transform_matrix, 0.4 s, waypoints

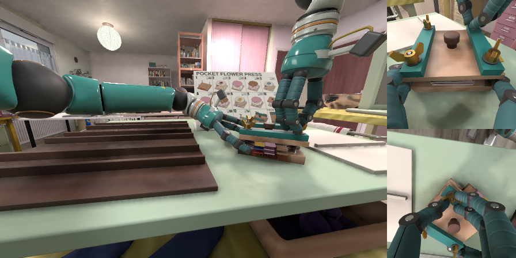R 456 -173 877, -1 0 -100, -41 91 0, 6, tips 0 -12 145, 12 14 147, -12 10 147. L 526 -104 823, -32 -85 -43, -92 38 -6, 117, tips 0 68 146, 12 -67 146, -12 -65 148. Base. Camera 183 9 925, 97 9 -23, 9 -100 0
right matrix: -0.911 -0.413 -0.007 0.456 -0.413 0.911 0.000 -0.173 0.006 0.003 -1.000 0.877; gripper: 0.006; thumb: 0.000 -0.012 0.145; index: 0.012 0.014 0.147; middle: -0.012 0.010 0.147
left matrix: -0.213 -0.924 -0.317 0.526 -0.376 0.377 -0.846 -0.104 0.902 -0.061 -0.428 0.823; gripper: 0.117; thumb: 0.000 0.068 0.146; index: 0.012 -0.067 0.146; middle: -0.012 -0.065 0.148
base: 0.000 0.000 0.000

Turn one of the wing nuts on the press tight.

right matrix: -0.992 -0.129 -0.007 0.457 -0.129 0.992 0.002 -0.175 0.006 0.003 -1.000 0.876; gripper: 0.004; thumb: 0.000 -0.011 0.145; index: 0.012 0.011 0.146
left matrix: -0.222 -0.925 -0.307 0.527 -0.374 0.372 -0.850 -0.104 0.901 -0.074 -0.428 0.821; gripper: 0.102; thumb: 0.000 0.034 0.149; index: 0.012 -0.054 0.148; middle: -0.012 -0.029 0.150
